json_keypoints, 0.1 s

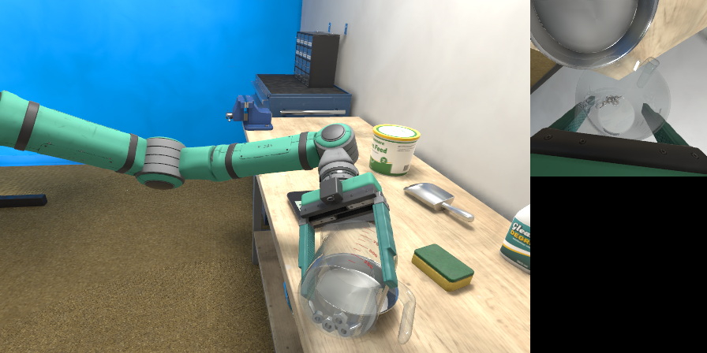R 702 -220 127, -22 -89 -39, 74 -41 53, 110. Camera 532 -535 454, 14 89 -44, 99 -14 3
{"arm": {"points": [728.1, -112.8, 174.1, 654.5, -193.4, 92.4, 750.1, -246.8, 161.5]}}

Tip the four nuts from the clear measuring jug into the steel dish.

{"arm": {"points": [732.6, -105.1, 169.4, 659.2, -192.9, 99.5, 750.5, -237.8, 162.4]}}
